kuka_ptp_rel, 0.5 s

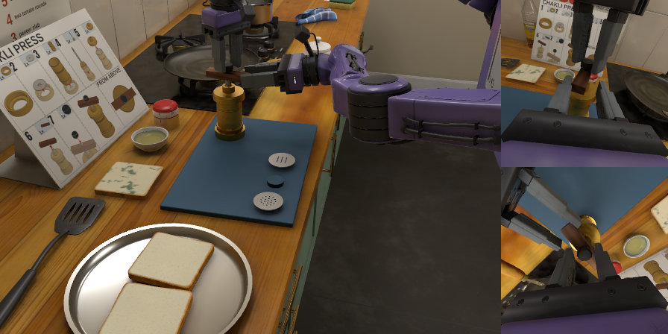R joints 117 18 48 57 100 96 -148, 640 -195 189, 0 0 -100, 58 81 0, 34. L joints 77 -20 80 62 -31 101 68, 593 -196 161, 98 3 -17, 3 -100 0, 42. Torso joints 772. Base. Camera 371 846 616, 17 -82 -55, -98 -20 -1

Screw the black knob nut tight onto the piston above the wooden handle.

R: PTP_REL {A1 -0.03, A2 0.05, A3 0.03, A4 0.02, A5 -0.01, A6 -0.07, A7 0.01}
R: GRIP(3.2)
